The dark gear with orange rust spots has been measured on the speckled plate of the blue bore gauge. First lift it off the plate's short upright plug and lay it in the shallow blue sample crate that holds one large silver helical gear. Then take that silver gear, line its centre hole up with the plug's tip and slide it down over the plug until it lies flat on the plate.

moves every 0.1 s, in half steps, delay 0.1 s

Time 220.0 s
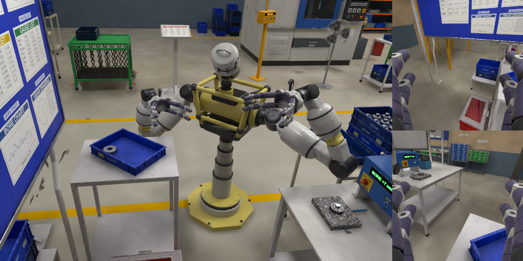C529 R469702649555507417417491444202t529383735i529616735m471616735r471384735e409810748 L585648566419507442442506581202t529617735i529383734m471383734r471617734e716738586

hold
R500498500e493494507 L500496500
R500490500e480480525 L500488500e507486507
R500478500e472464537 L501478501e512474511
R500466503e473452538 L503468503e512464511
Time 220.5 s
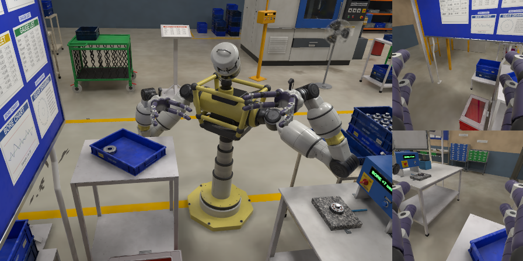C529 R469700649555507417417491444202t529383735i529616735m471616735r471384735e406806752 L585645566419507442442506581202t529617735i529383734m471383734r471617734e718735587

R499458501e475444537 L501460501e510454509
R499452501e473436532 L500450500e515444511
R500448500e474436525 L500448500e518438513
R500448500e480438522 L500448500e515440511
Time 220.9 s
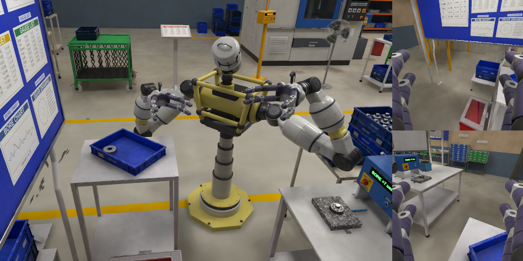C529 R469689649555507417417491444202t529383735i529616735m471616735r471384735e399792759 L585635566419507442442506581202t529617735i529383734m471383734r471617734e721722590

R500456503e488448522 L500454503e506454505
R499458501e491452522 L499458499e501460501
R500458500e491452519 L499458499e503460503
R500456500e491450516 L500456500e504456504
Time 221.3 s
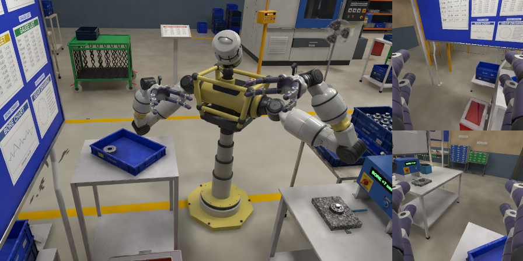C529 R469681649555507417417491444202t529383735i529616735m471616735r471384735e397783762 L585627566419507442442506581202t529617735i529383734m471383734r471617734e722715591

R500460500e494454516 L500460500e501462501
R500458500e494452516 L500458500e501460501
R500458500e494452516 L499458499e503456503
R499456501e491450516 L500454500e503454503
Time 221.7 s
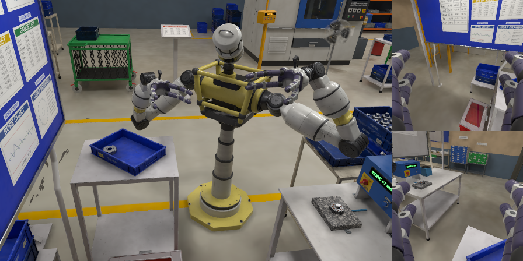C529 R469671649555507417417491444202t529383735i529616735m471616735r471384735e395769766 L585616566419507442442506581202t529617735i529383734m471383734r471617734e723703592

R500460500e494454516 L501460501e501460501
R499458499e492450515 L500458500e503458503
R500458500e492450515 L500458500e501458501
R499456501e491448513 L500456500e503454503
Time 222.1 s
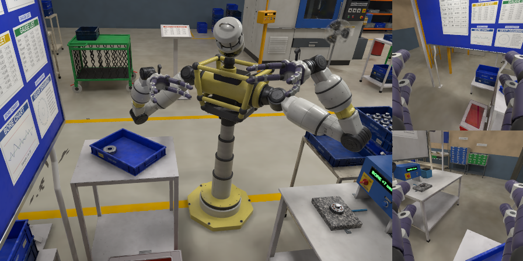C529 R469663649555507417417491444202t529383735i529616735m471616735r471384735e393761768 L585608566419507442442506581202t529617735i529383734m471383734r471617734e724696592

R500458500e492450515 L500458500e503456503
R500458500e492450517 L501458499e501458501
R500458500e492448517 L500458500e500460500
R500462500e492450520 L499460501e499462499
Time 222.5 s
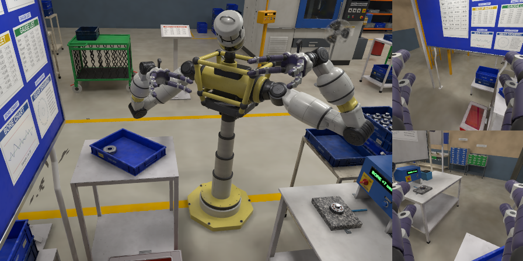C529 R469654649555507417417491444202t529383735i529616735m471616735r471384735e391750771 L585599566419507442442506581202t529617735i529383734m471383734r471617734e724686593

R500468500e494454524 L500466500e494470497
R500476503e494464524 L500478500e494482497
R499486501e492476520 L499488499e500488500
Re495490512 L499496499
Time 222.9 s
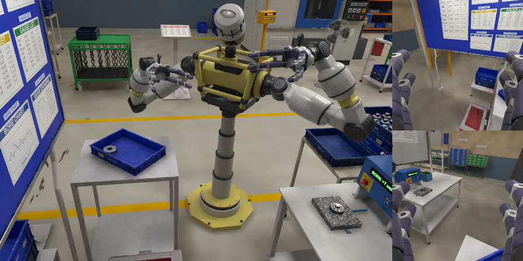C529 R469647649555507417417491444202t529383735i529616735m471616735r471384735e389739776 L585593566419507442442506581202t529617735i529383734m471383734r471617734e723679592

hold
hold
hold
hold
R487506491503506500500t500512500i500488500m500488500r500512500 L508506485512496505500t500488500i500512500m500512500r500488500
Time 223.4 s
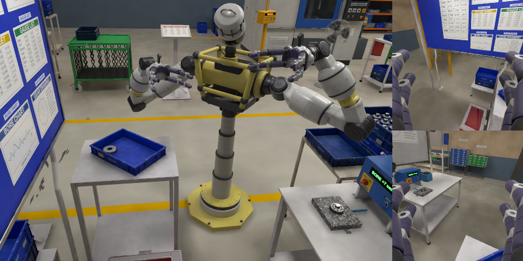C529 R469647649555507417417491444202t529383735i529616735m471616735r471384735e389739777 L585593566419507442442506581202t529617735i529383734m471383734r471617734e724679593

R471514482506510500500 L518516471523490510500
R455522475507516498500t500510500i500489500m500489500r500511500 L528524455535484515500t500489500i500511500m500511500r500489500
R443530470511520497500t500506499i500490499m500490499r500510499 L534532445542480519500t500494500i500511500m500511500r500489500
R432536468511524497500t500505500i500489500m500489500r500511500 L538536440546476523500t500495500i500511500m500511500r500489500
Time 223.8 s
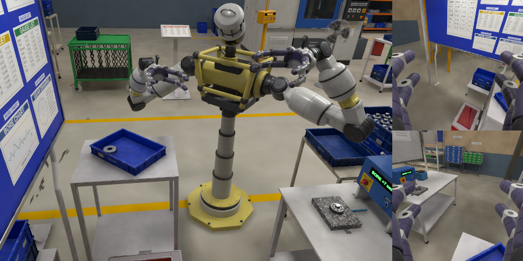C529 R463650645550510414414494450183t529395735i529604735m471604735r471396735e388738779 L589596560422510438437489577183t529605735i529396735m471396735r471605735e723681592

R419542464514530497500t500506500i500489500m500489500r500511500 L545542436551472525500t500495500i500511500m500511500r500489500
R412548469515532498500t500507500i500489500m500489500r500512500 L547546437552470526500t500493500i500511500m500511500r500489500
R411548476517532496500t500508500i500489500m500489500r500511500e495494517 L548544441549468526500t500492500i500511500m500511500r500489500
R410550480517532496500t500508500i500489500m500489500r500511500e496496513 L548548444548466525500t500492500i500511500m500511500r500489500
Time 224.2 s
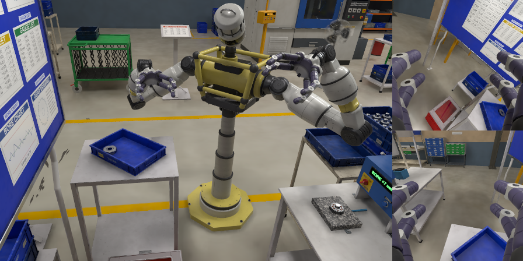C529 R444661638531518407405501469158t529405735i529588735m471588735r471412735e387737785 L600606546431521430432447551159t529595735i529411735m471411735r471589735e720688591

R407552483515534498500t500509500i500489500m500489500r500512500 L551550447548466525500t500492500i500511500m500511500r500489500
R406552490517534499500t500509500i500489500m500489500r500512500 L553552451547464526500t500491500i500511500m500511500r500489500
R409552496518534498500t500509500i500488500m500488500r500512500 L553552454545462528500t500491500i500511500m500511500r500488500
R409554501518534498500t500509500i500488500m500488500r500512500 L552556455544462529500t500491500i500512500m500512500r500488500
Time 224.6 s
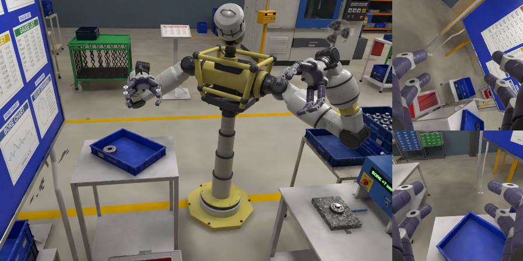C529 R423672634510528405401506491133t529416735i529575735m471575735r471426735e386736789 L611617534443532425440421512134t529584735i529425735m471425735r471575735e720692592

R408556506518536498500t500510500i500488500m500488500r500512500 L555558458542460528500t500491500i500512500m500512500r500488500
R407554513518536498500t500510500i500488500m500488500r500512500e496492507 L555562461542458528500t500490500i500512500m500512500r500488500
R410554518518534498500t500510500i500488500m500488500r500512500e496494504 L554562465541456526500t500490500i500512500m500512500r500489500
R410556524518534498500t500511500i500488500m500488500r500512500e495490506 L554566468540456528500t500490500i500505500m500505500r500495500
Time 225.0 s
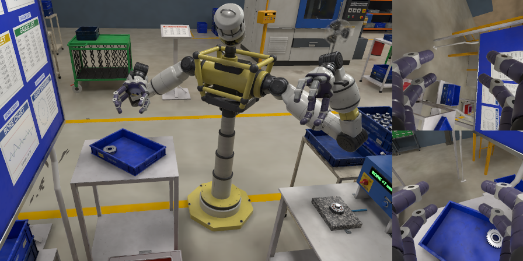C529 R405683636492538408401509513109t529427735i529562735m471562735r471439735e386735792 L622629526453542423460412476111t529574735i529437735m471437735r471563735e718697592

R412556528520536496500t500512500i500488500m500488500r500512500e492488506 L555568472538456527500t500489500i500504500m500504500r500496500
R415554536520536496500t500512500i500488500m500488500r500512500e492486506 L557570473537454528500t500488500i500502500m500502500
R418554542521536498500t500512500i500489500m500489500r500511500e490486502 L556572478535452527500t500498499i500506499m500506499r500494499
R421554547520536499500t500512500i500494500m500494500r500506500e492488503 L553574481532452527500t500489498i500520496m500520496r500480496
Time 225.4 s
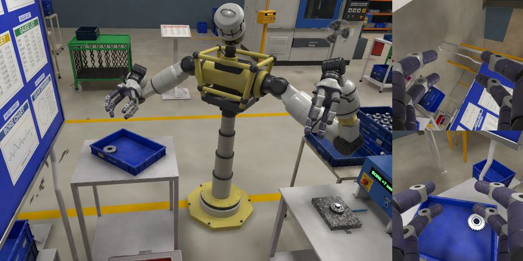C529 R384696643470551419408509539077t529443735i529546735m471546735r471455735e385733796 L636646519466555424498419442088t529558735i529444735m471444735r471556735e714706593

R429550549518536498500t500512500i500496500m500496500r500503500e493488502 L550572484531452525500t500496499i500505499m500505499r500495499e519508520
R435550554520534496500t500502499i500496499m500496499r500504499e492486500 L553578486532450527500t500497500i500495501m500495501r500505501e528504526
R442544555520532496500t500510497i500482495m500482495r500517495e491486498 L555576490529448524500t500502501e533500530
R447540549518530498500t500503499i500497499m500497499r500503499e487478502 L553582492529448524500i500493501m500493501e538502535
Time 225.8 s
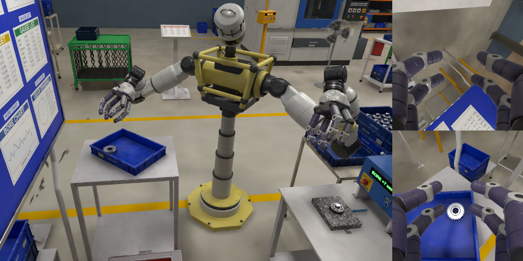C529 R370706653456559432419506558060t529455735i529540735m471540735r471460735e384732798 L646660516477564427532434432076t529554734i529452733m471452733r471548733e716710596

R459530542515524498500t500513498i500487497m500487497r500513497e475456515 L554582495527446524500e547494543
R475520534511518499500t500501502i500509503m500509503r500490503e473450518 L554582500527446524500e547492543
R481514526508514500500i500508502m500508502e479460511 L550582502525448523500e543494542
R489510512e489478501 L547584502522448523500e539494541
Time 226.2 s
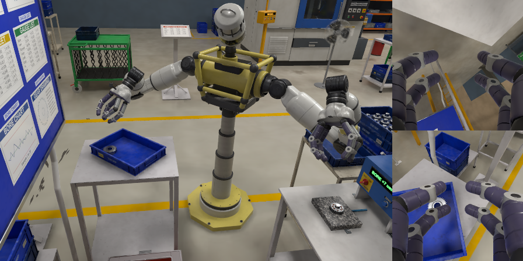C529 R360713663447565446430502571040t529464733i529530732m471530732r471471732e381724803 L658678516490575434569458442084t529555734i529446734m471446734r471554734e724712605

L550586505521444522500e537496542
R501500501t500499500r500499500 L549584509519444520500e534494539
L547582511519444520500e531492537
L543584512519444518500e530492533
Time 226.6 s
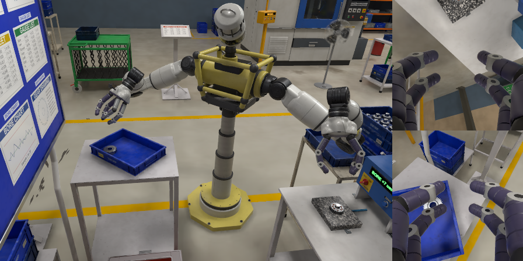C529 R359714665445566449432501573053t529461735i529539734m471539734r471460735e379722804 L669696517501583444594480471084t529555734i529446734m471446734r471554734e731713614

L543584515518442516500e527490530
L539580517516442515500e525490529
L538578518513444515500e521490527
L532568516512450511500e518492522
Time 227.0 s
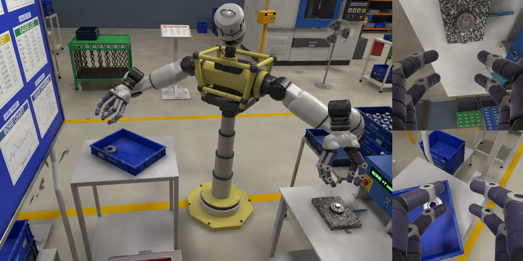C529 R359714665446566449432501573053t529460735i529539734m471539734r471460735e379722804 L680717521511591459598496518084t529555734i529446734m471446734r471554734e738712622

L528558514509456508500e513492515
L519540512506468505500e510490509
L513528509506480503500e507494507
L507514504504490501500e503498503
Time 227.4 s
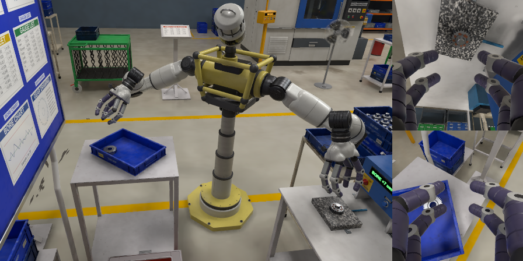C529 R359714665446567449432500573053t529460735i529539734m471539734r471460735e379722804 L685729525516593468589500546084t529555734i529446734m471446734r471554734e740711625

L501504501e500500500
Le501498499
hold
hold
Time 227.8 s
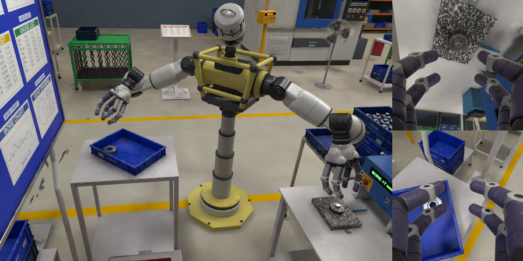C529 R359714665445567449432500573053t529460735i529539734m471539734r471460735e379722804 L686730525517594470587500549084t529555734i529446734m471446734r471554734e740711625

Le507486504
Le515476508
Le519468509
Le519470509
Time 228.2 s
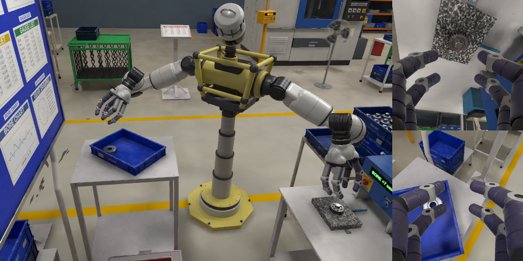C529 R359714665445567449432500573053t529460735i529539734m471539734r471460735e379722804 L686730525517594470587499549084t529555734i529446734m471446734r471554734e742707626

Le517468508
Le515472508
Le513476509
Le513474509
